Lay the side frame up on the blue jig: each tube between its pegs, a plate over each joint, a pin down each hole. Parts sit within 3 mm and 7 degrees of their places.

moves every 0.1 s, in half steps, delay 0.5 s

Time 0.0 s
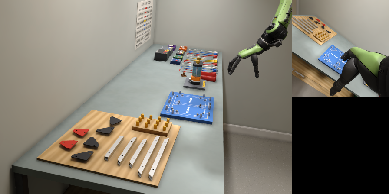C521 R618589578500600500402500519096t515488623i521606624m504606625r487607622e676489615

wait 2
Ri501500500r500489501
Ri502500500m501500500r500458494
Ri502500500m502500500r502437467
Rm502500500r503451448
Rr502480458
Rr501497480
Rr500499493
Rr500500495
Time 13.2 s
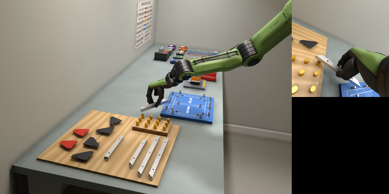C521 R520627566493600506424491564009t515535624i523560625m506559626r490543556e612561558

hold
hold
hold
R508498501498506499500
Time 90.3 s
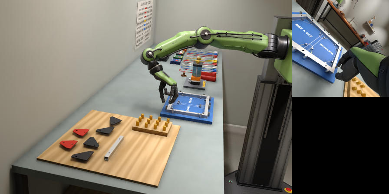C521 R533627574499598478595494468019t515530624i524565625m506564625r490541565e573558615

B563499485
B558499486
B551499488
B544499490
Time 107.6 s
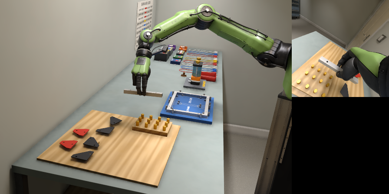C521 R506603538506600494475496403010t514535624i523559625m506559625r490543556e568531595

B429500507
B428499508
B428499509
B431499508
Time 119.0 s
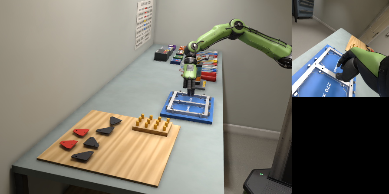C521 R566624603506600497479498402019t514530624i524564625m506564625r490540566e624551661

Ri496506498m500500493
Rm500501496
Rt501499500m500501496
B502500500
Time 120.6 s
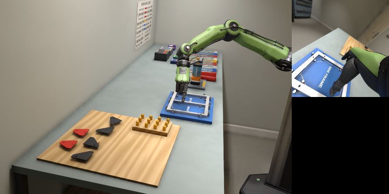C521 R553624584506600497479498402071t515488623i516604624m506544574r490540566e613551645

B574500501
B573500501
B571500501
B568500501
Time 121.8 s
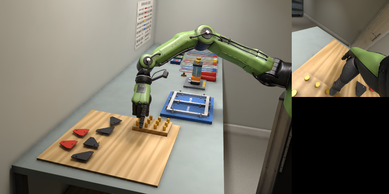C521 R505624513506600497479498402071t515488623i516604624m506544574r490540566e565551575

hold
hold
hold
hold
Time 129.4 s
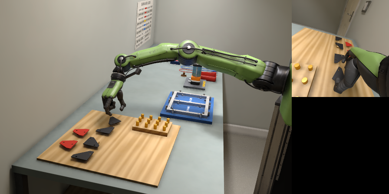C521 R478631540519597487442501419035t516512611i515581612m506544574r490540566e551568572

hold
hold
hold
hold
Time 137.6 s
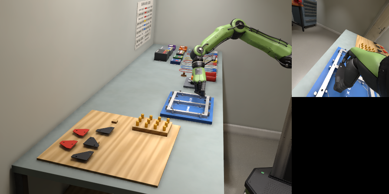C521 R584628609522597494478499402032t516514610i515579611m506545565r490543557e628552670

hold
hold
hold
R501512507
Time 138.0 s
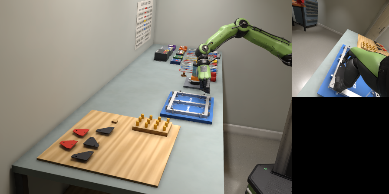C521 R592628621522597494478499402032t516514610i515579611m506545565r490543557e637552683

R505522515498498499500
R505524515
R502516510
R502508505501500498500
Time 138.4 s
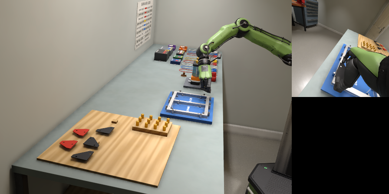C521 R593628622522597494478500402032t516514610i515579611m506545565r490543557e639552686

R502502501
hold
hold
R500500500
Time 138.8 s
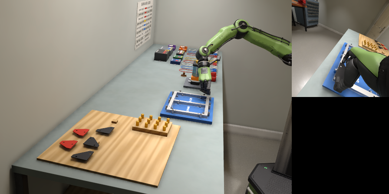C521 R593632625523597494479499402032t516514610i515579611m506545565r490543557e639554687

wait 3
R496508494502500505500
R495516491504500510500
R497520492502498510500
R499520497501500507500
R500516500500500504500t499504499
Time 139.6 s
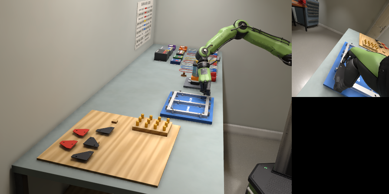C521 R594633625524597494479499402032t516514610i515579611m506545565r490543557e639554688

hold
R500504500
hold
R500502500500500500500
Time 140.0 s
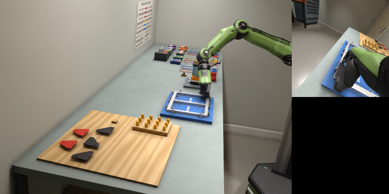C521 R593636624518598496480500402032t516514610i515579611m506545565r490543557e638554686

hold
hold
R501496498t500502500i500498500
R503490499499500497500t500501500i500500501
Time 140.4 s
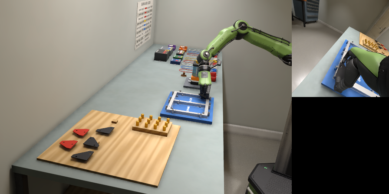C521 R593637624516599496479500402033t515515610i515580611m506545565r490543557e638555686

R500480500500500496500t499498503i500502503
R500476500498498495500t499498504i500503504
R500482500t500497503m500499502r500499502
Rt501498502m500499505r500499505
Rt501498501i500501501m500499507r500499505
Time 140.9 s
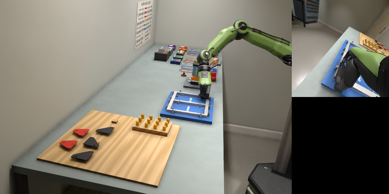C521 R593637624517599496479500402033t515514610i515580611m506545565r490543557e638555686

Rm500500506r500499505
Rm500500504r500499504
hold
R501496498m500500501
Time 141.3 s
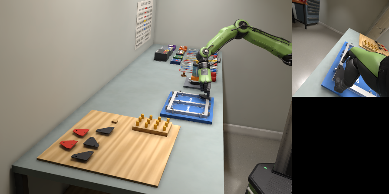C521 R593633624519598495480499402036t514512613i515583615m506544566r490542559e639554686

R501484498m500500501e500484500
R500466500e500468500
R500450500e500456500
R502446501e500452500
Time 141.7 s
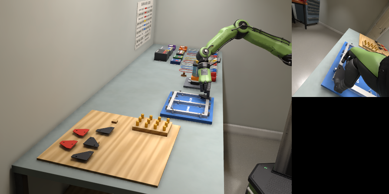C521 R593633624519598495480499402038t515510614i515584616m506543573r490540565e639554686

R502448501e500452500
R502452501e500454500
R502454501e500454500
R502456501e500454500
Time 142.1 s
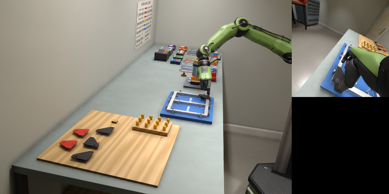C521 R593629624519598495480499402038t515510614i515584616m506543574r490540566e639551686

R502464501e498458499
R502480501e498472499
R500494500
hold
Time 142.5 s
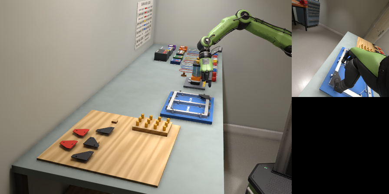C521 R593618624520598495481499402038t515510614i515584616m506543574r490540566e639541686

hold
hold
R501498498
R501498498 B501500499
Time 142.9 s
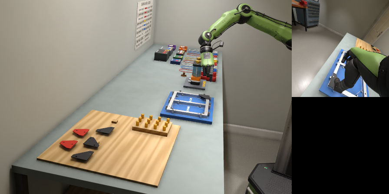C521 R593612624519598495480499402038t515510614i515584616m506543574r490540566e639532686

B507500499
B516500499
B525500499
B532500499
B540500499
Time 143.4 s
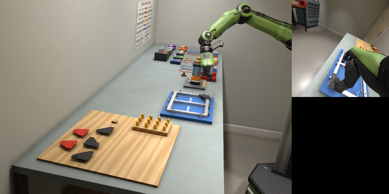C521 R593612624519598495480499402038t515510614i515584616m506543574r490540566e639532686

B547500498
B553500498
B558500497
B563500497
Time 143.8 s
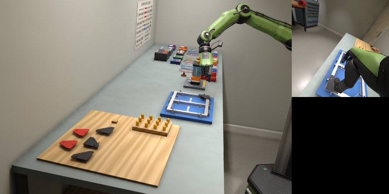C521 R590611620519598495480499402038t515510614i515584616m506543574r490540566e635532682

B567500497
B571500497
B573500497
B574500496
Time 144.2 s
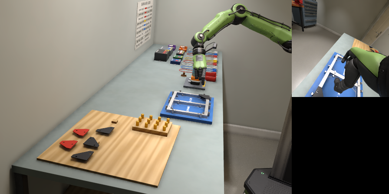C521 R579612606519598495479499402038t515510614i515584616m506543574r490540566e625532668

B574500496
B574500496
B573500497
B571500497
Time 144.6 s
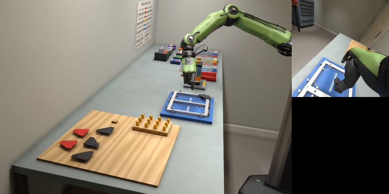C521 R562612584519598495479499402038t515510614i515584616m506543574r490540566e609532646

B568500497
B563500497
B558500497
B553500498
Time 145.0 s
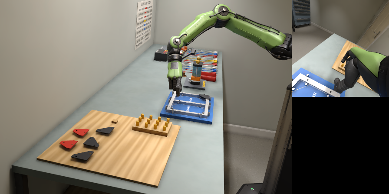C521 R543612561519598495478499402038t515510614i515584616m506543574r490540566e590532623

B547500498
B540500498
B532500498
B524500499
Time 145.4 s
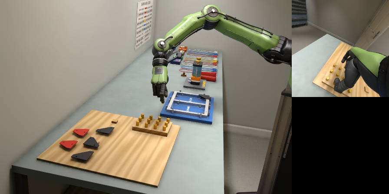C521 R526612539519598495477499403038t515510614i515584616m506543574r490540566e573532601

B516500500
hold
hold
hold
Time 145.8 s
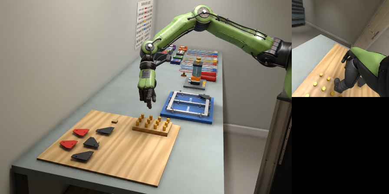C521 R513612524519598495477499403038t515510614i515584616m506543574r490540566e561532586

hold
hold
R494508498497506503500t500501499i500498498
R490514498495512507500t500502500i500498500
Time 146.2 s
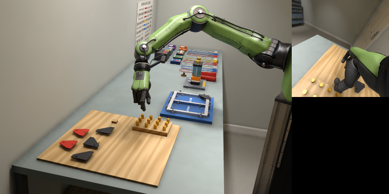C521 R508612519519598495476499403038t515510614i515584616m506543574r490540566e557532580

R485520500491518511500t500507499i501493499m500500498r500500498
R482526501488522512500t500502500i500498500m500500499r500500501
R480530502488526514500t500506499i501494498m500500498r500500499
R481530503487528516500t501510498i501490497m500500497r500500497
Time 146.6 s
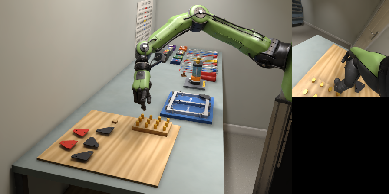C521 R509612519519598495476499403038t515510614i515584616m506543574r490540566e557532580

R482528506486530518500t501512498i501489497m500500497r500500497
R486526507486530518500t500495500i499506500m500500502r500500502
R488522508489530517500t499489499i498512500m500500504
R489522511489530517500i499511500
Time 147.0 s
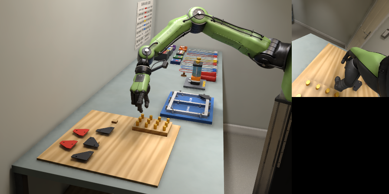C521 R506616519512598487465492407031t515515614i516578615m506543573r490540565e557535585

R493518512489530517500
R496514516489530517500t500498500i500501500
R498510516489532517500
R499508519489532515500
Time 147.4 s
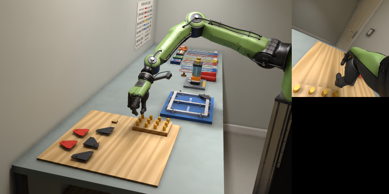C521 R501622520496597476449478417019t516523612i516571612m506543571r490540563e558541594

R499504517489532515500
R499500517492532514500
R499498517492532514500
R496498514491534511500
